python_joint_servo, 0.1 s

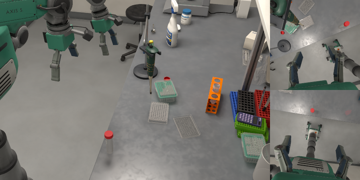R joints 152 -2 58 82 -23 -82 58, 399 29 1340, 0 0 -100, 0 -100 0, 116. L joints 169 -16 -19 119 35 -47 -44, 440 327 1241, 25 -5 -97, -12 -99 2, 76. Torso joints 416. Base. Camera 799 -646 1877, -20 74 -64, 97 26 0
right.servo_j([2.649, -0.031, 1.004, 1.424, -0.400, -1.425, 1.012])
right.gripper.move(0.116)
left.servo_j([2.951, -0.273, -0.340, 2.076, 0.606, -0.818, -0.772])
left.gripper.move(0.076)
torso.move(0.416)
base.move(0.000, 0.000, 0.000)

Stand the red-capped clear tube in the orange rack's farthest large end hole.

right.servo_j([2.648, -0.031, 1.003, 1.422, -0.401, -1.426, 1.011])
left.servo_j([2.970, -0.256, -0.210, 2.212, 0.751, -0.602, -0.877])
torso.move(0.415)
